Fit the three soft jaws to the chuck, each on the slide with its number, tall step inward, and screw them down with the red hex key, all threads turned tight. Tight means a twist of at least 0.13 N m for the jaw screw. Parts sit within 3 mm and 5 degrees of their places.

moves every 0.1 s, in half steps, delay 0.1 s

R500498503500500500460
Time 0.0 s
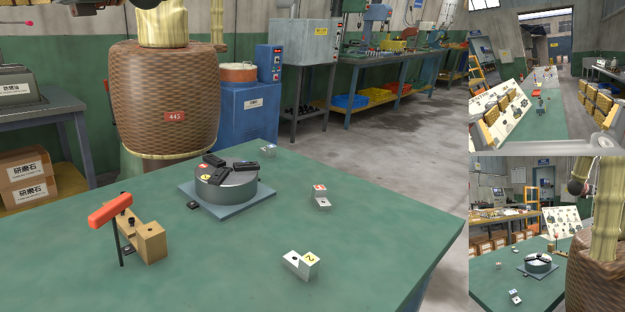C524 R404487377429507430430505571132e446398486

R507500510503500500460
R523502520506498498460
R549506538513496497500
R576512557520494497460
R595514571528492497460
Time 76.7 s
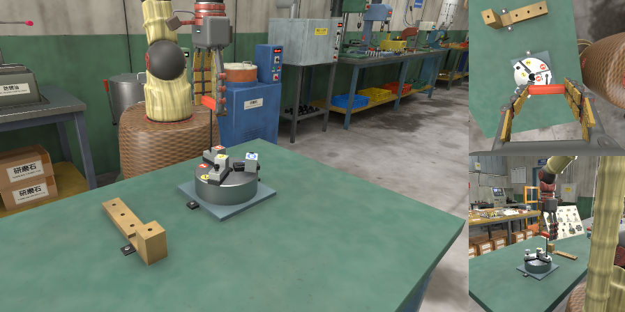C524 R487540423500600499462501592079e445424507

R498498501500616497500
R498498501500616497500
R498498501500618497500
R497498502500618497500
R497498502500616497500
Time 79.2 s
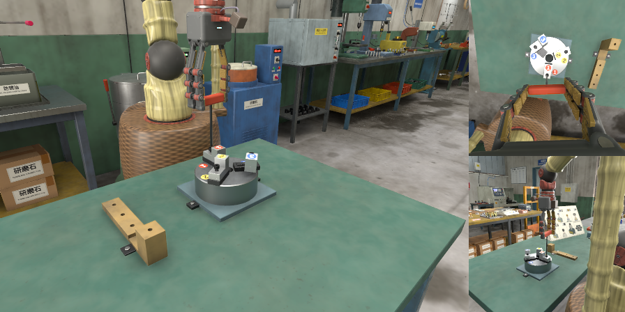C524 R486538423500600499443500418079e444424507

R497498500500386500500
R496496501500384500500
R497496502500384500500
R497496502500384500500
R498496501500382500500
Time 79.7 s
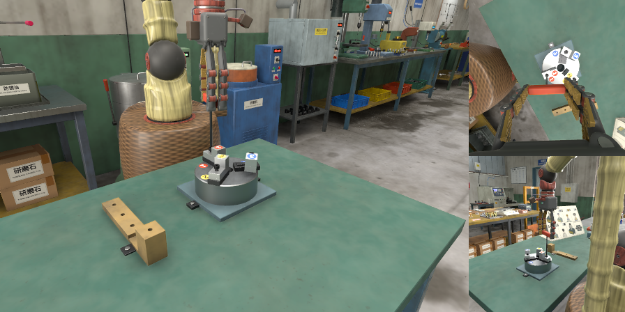C524 R486538423500600499546499411079e444423507

R497496500500382500500
R497496500500384500500
R498498501500384500500
R498498501500382500500
R497496502500382500500
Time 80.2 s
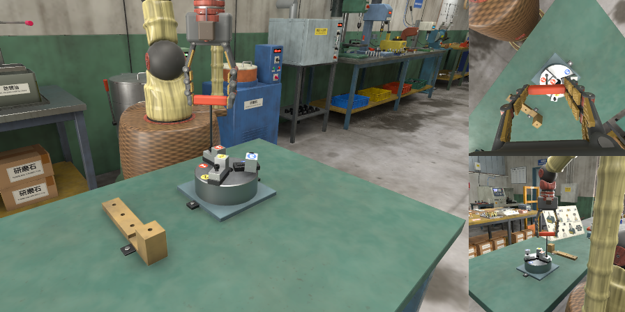C524 R487539423501600499600500502079e444423507

R497496502500384500500
R498496501500384500500
R498496501500382500500
R498496501500382500500
R497498502498384501500
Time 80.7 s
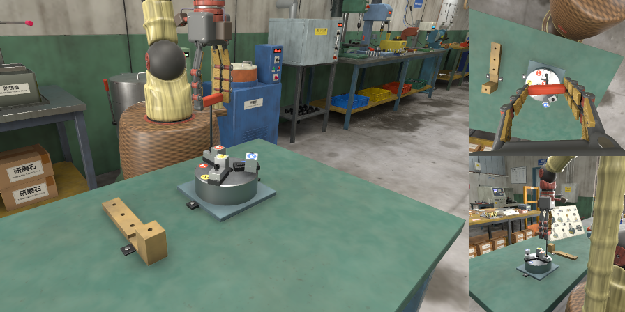C524 R487538423501600499543500591079e444423507

R497498502499384498500
R497496502500382500500
R498496501500382500500
R498496501500384500500
R497496502500388500500
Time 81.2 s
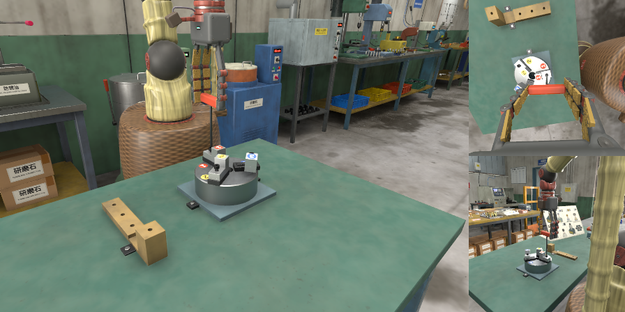C524 R487539423501600499438501578079e444423507

R497496502500408500500
R497498502499434498500
R497504500499464498500
R496510501500488500500
hold
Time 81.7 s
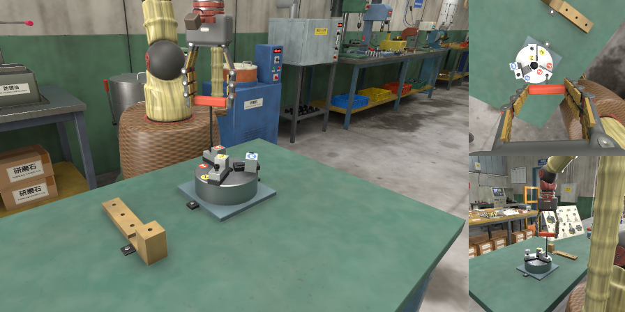C524 R486540423501600499404501526079e444423507

R498500501
hold
R498498501500498500500
Re499514506
Re496514505
hold
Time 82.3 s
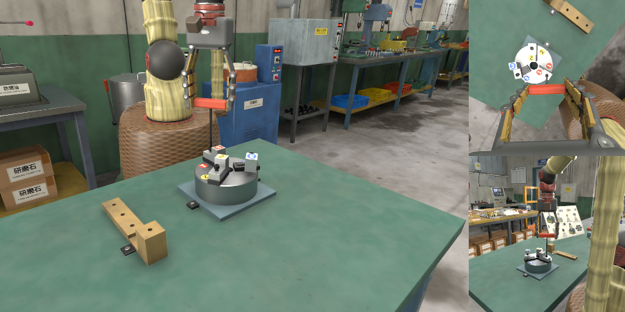C524 R486540423500600500403500525079e445424506

hold
hold
hold
R497498502499526498500
R497498502499554498500
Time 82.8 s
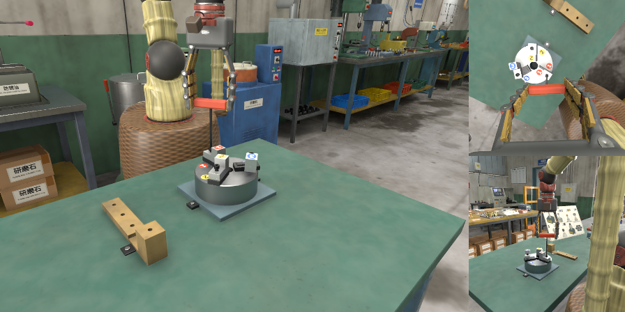C524 R486540423500600499404500528079e445425507

R498498501502582499500
R498498501502604499500
R498498501502614499500
R498498501499618498500
R498498501499618498500
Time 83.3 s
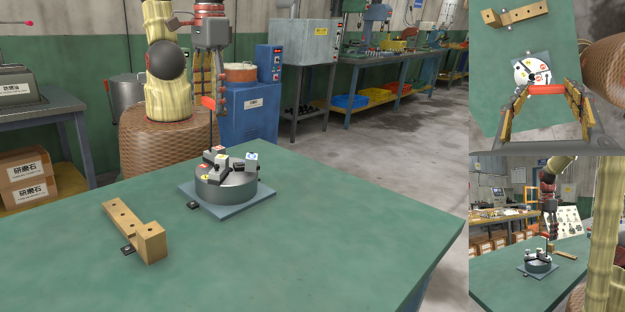C524 R486540423501600499461501592079e445424507

R498498501502616499500
R497498500500616497500
R497498502500618497500
R497498502499618498500
R497498502500618500500
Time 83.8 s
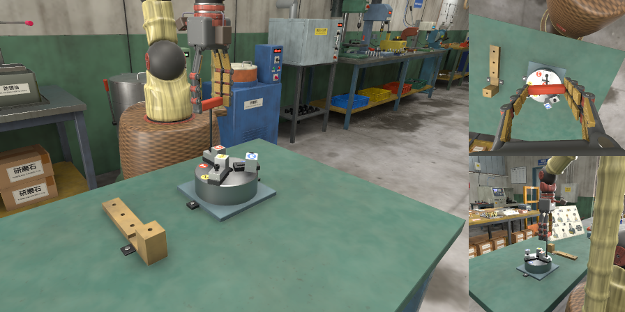C524 R486540423501600498566501575079e445424507

R498498501502616499500
R497498502500616497500
R497498502500618497500
R497498502500618497500
R497498502502616499500
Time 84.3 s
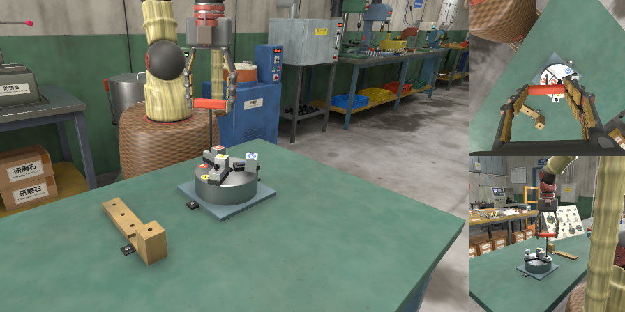C524 R486541423500600498597499474079e444424507

R497498502502616499500
R497498502500618500500
R498498504500618500500
R498498504500616500500
R497498502502616499500
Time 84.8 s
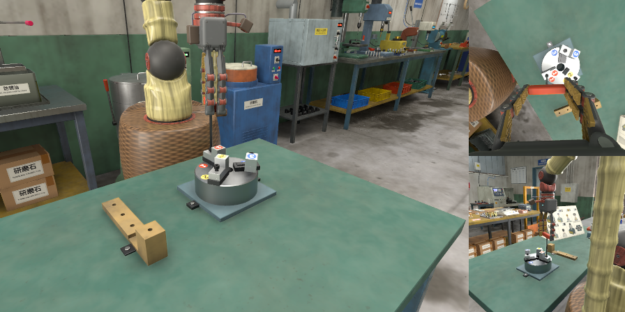C524 R486541423500600498520498402079e445424507

R498498501502618499500
R498498501502614499500
R500498503500592500500
R498496504500566500500
R497488502502536499500
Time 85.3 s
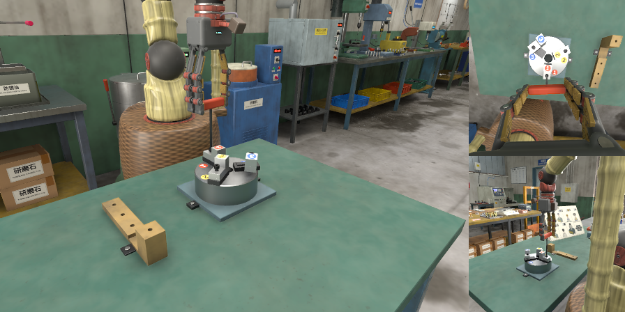C524 R486541423500600499430499429079e445424507

R498482501502508499500
R498484501502476499500
R498492501500448500500
R497496500500418500500
R497498500500396500500
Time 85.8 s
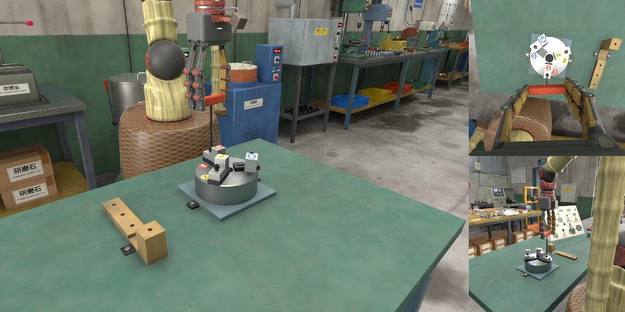C524 R486538423500600499443500418079e444424507

R496498501500386500500
R497496502500384500500
R497496502500384500500
R498496501500384500500
R497498500500384500500
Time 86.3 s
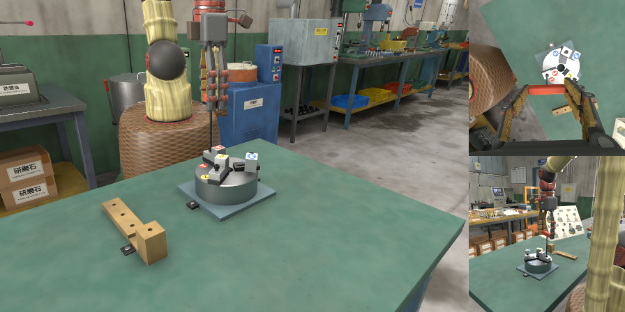C524 R486539423500600499546499411079e444424507

R497498500500382500500
R497496502500382500500
R497496502500384500500
R497496502500384500500
R498496501500382500500
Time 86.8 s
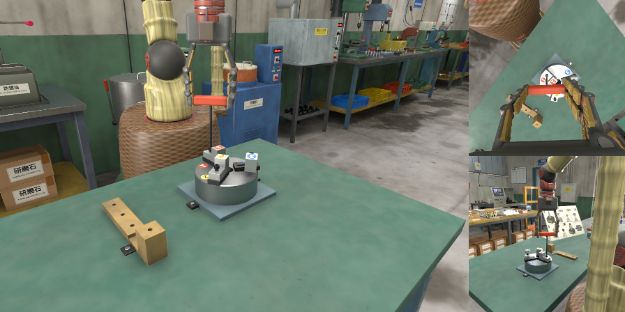C524 R486539423500600498600500502079e444424508

R498496501500382500500
R498498501500384500500
R498498501500384500500
R498496501500382500500
R497496502500382500500
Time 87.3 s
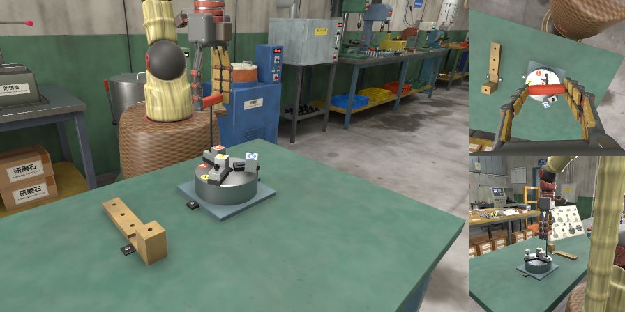C524 R487539423501600499543500590079e444423507

R497496502500384500500
R497496502498384501500
R498496501497382500500
R498498501500382500500
R496496501500388500500
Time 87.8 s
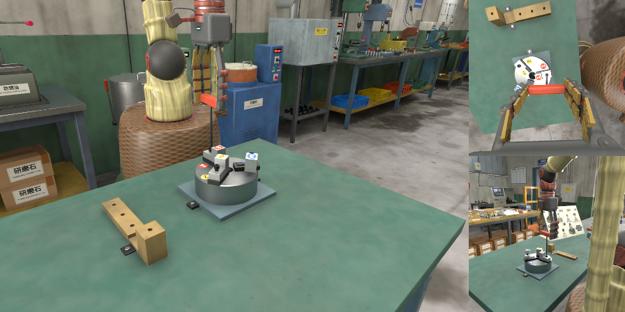C524 R487539423501600499438502578079e444423508

R496496501500408500500
R497498502500434500500
R498504501500464500500
R498510501
R497506502500498500500
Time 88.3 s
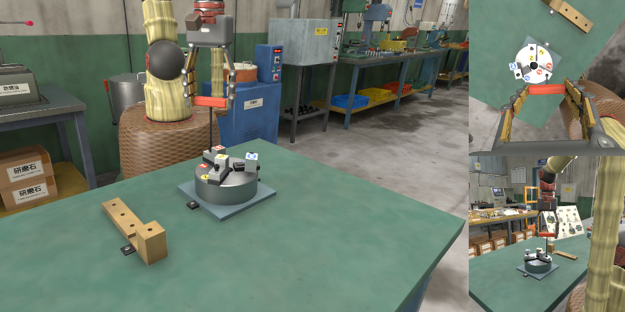C524 R486540423500600499404501526079e445423507

R497500502
hold
hold
R498498501502524499500
R498498501502554499500
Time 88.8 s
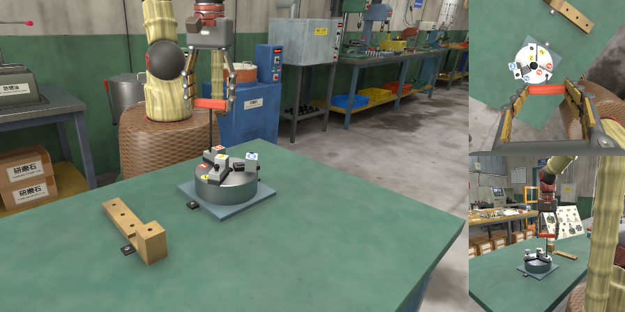C524 R486541423501600499404501528079e445424507

R498498501502584499500
R498498501500604500500
R498498501499614498500
R498498501500616497500
R498498501500618497500
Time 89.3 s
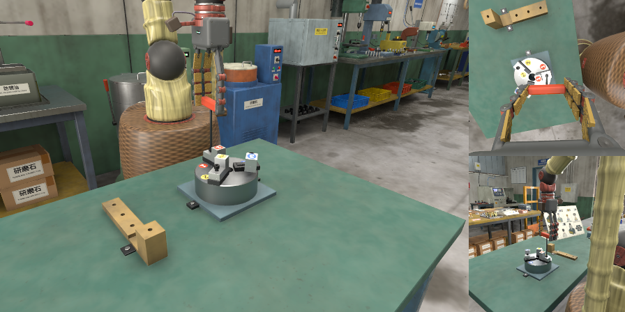C524 R486541423501600499462502592079e445423507

R498498501502618499500
R498498501500616497500
R497498502500616497500
R497498502500618497500
R497498502500618497500
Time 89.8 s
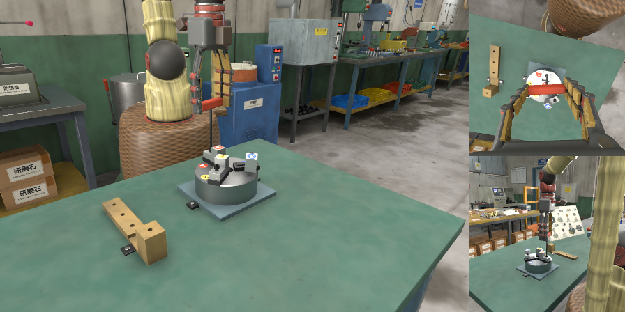C524 R486541423501600498566501575079e445423507

R498498501502618499500
R498498501502616499500
R497498502500616497500
R497498502499618498500
R497498502499618498500
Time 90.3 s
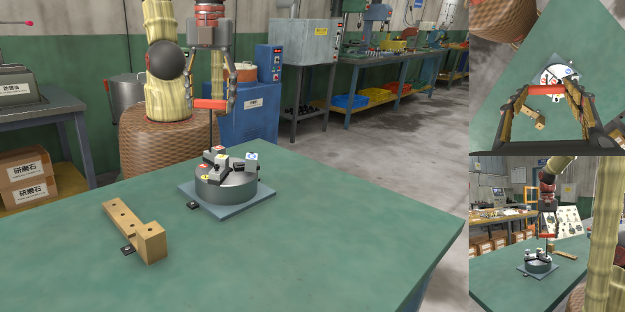C524 R486541423500600498597499475079e445423506

R497498502502616499500
R497498502502616499500
R497498502500618500500
R498498504500618500500
R498498504500616500500
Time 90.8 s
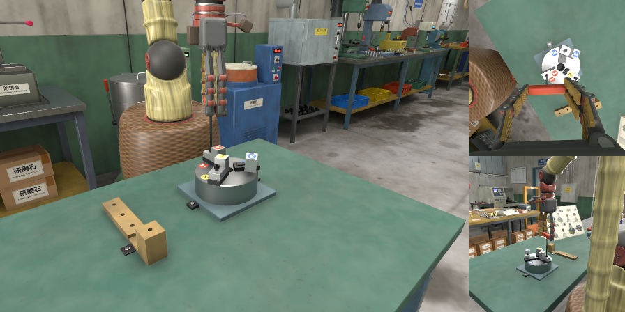C524 R486541423500600499520499402079e445423506

R497498502502616499500
R497498502502614499500
R498498501502594499500
R500496503500566500500
R500490503500534500500
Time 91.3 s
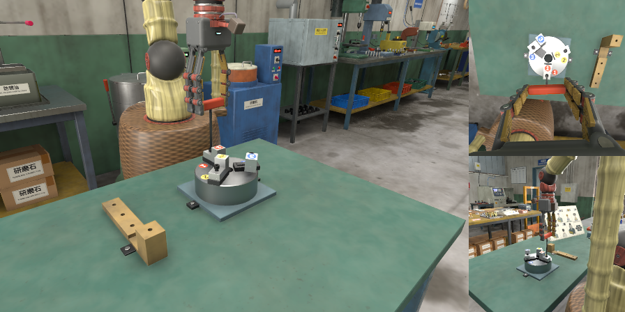C524 R486541423500600499430500429079e445423506

R498482501502508499500
R497484502502478499500
R496492501502448499500
R497496500500418500500
R497496500500396500500
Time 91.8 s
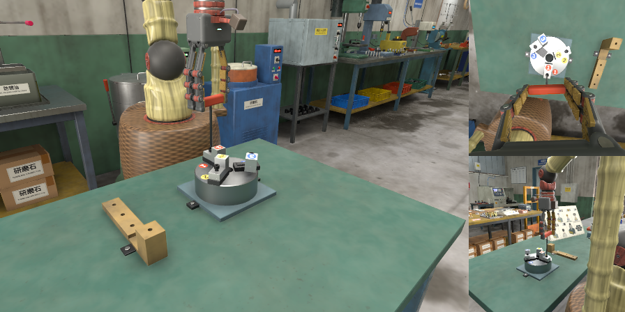C524 R486539423500600500443500418079e445423507

R498496501500386500500
R497496502499384498500
R497496502499382498500
R496496501500382500500
R497498500500384500500
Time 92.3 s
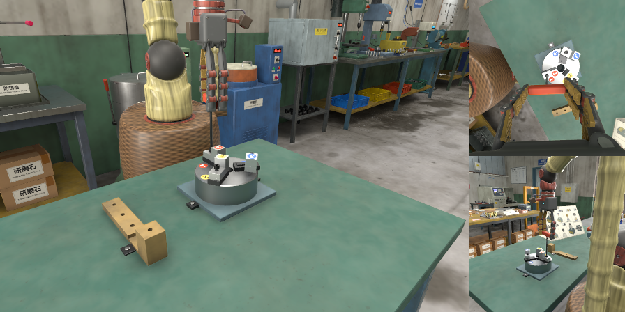C524 R486539423500600499546499411079e444423507

R498498501500384500500
R498498501500384500500
R498496501498382501500
R498496501498382501500
R498496501500384500500
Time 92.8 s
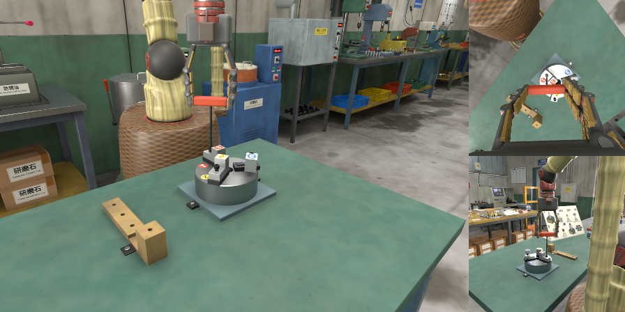C524 R487539423500600498600500502079e444423507

R497496502500384500500
R496498501500382500500
R498498501500382500500
R498496501500384500500
R498496501498384501500
